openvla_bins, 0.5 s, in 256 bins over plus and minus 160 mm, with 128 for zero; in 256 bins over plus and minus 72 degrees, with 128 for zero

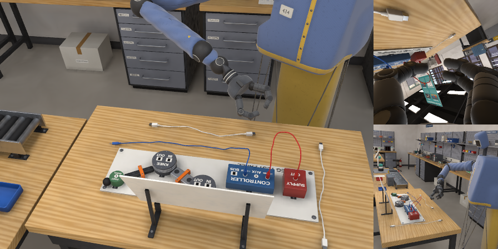R 305 -54 1352, 64 73 -22, 76 -65 3, 30, tips 0 -27 158, 15 25 160, -15 26 160. Base. Camera 1028, -5 -73 -68

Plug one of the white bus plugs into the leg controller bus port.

169 162 129 89 52 150 50 128 128 128 128 128 128 128 128 128 128 128 128
